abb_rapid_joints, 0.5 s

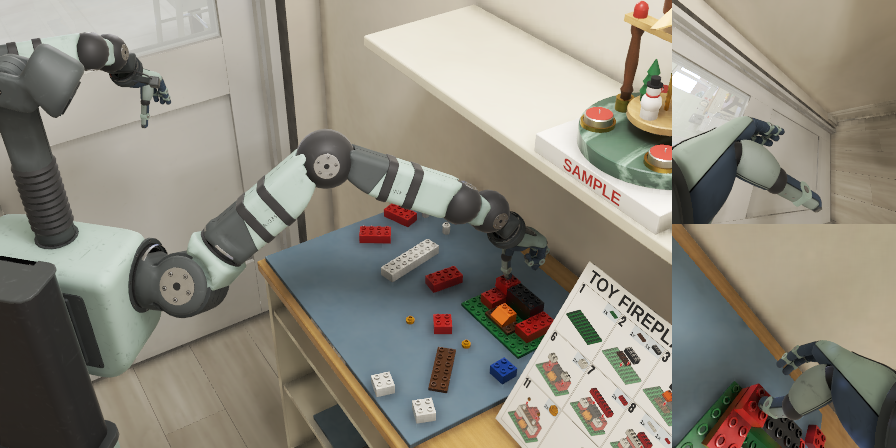R joints 147 37 -66 75 -31 -18 1, 372 -714 75, 0 0 -100, 72 -70 0, 42, tips 12 12 104, 20 67 106, 5 66 105, -9 34 56. L joints 155 10 53 93 57 -26 -8, 516 59 234, 0 0 -100, -100 0 0, 81, tips 13 10 103, 18 -89 104, 3 -89 105, -11 -90 102. Torso joints 648. Base. Camera -806 -761 1063, 75 25 -61, 28 -96 -5
T_ROB_R: MoveAbsJ [146.6,36.6,-65.8,75.2,-30.7,-17.9,0.5], vmax, fine, tool0;
T_ROB_R: g_MoveTo 42.4;
T_ROB_R: Set_thumb [12.3,11.7,104.4];
T_ROB_R: Set_index [20.0,67.0,105.5];
T_ROB_R: Set_middle [5.2,66.4,104.7];
T_ROB_R: Set_ring [-8.6,33.7,55.5];
T_ROB_L: MoveAbsJ [155.0,10.0,52.8,93.4,56.6,-25.7,-8.1], vmax, fine, tool0;
T_ROB_L: g_MoveTo 80.6;
T_ROB_L: Set_thumb [12.6,10.3,103.3];
T_ROB_L: Set_index [17.8,-89.0,104.3];
T_ROB_L: Set_middle [3.4,-89.5,105.3];
T_ROB_L: Set_ring [-10.6,-90.1,102.1];
Set_torso [647.7];
Set_base [0.0,0.0,0.0];

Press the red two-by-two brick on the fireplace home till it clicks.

T_ROB_R: MoveAbsJ [143.9,38.9,-63.7,74.6,-30.0,-15.6,0.0], vmax, fine, tool0;
T_ROB_R: g_MoveTo 42.8;
T_ROB_R: Set_thumb [12.4,11.8,104.4];
T_ROB_R: Set_index [19.9,67.2,105.4];
T_ROB_R: Set_middle [5.1,66.4,104.7];
T_ROB_R: Set_ring [-8.6,33.6,55.6];
T_ROB_L: MoveAbsJ [154.7,9.2,52.7,92.5,56.6,-26.0,-8.2], vmax, fine, tool0;
